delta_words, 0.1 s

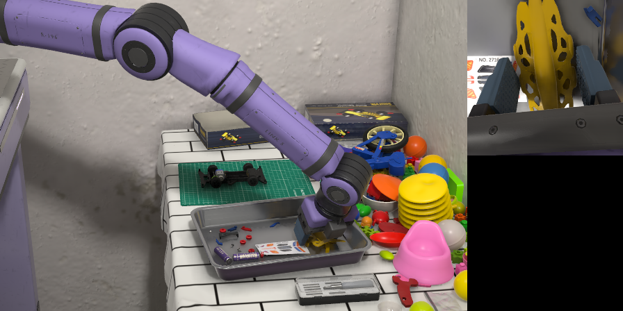R 165 750 1332, -19 84 50, 94 0 35, 61. Camera 777, 0 40 91, 100 0 0

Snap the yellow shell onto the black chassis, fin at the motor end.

R up 19 away 1 tipaway 0 close 2
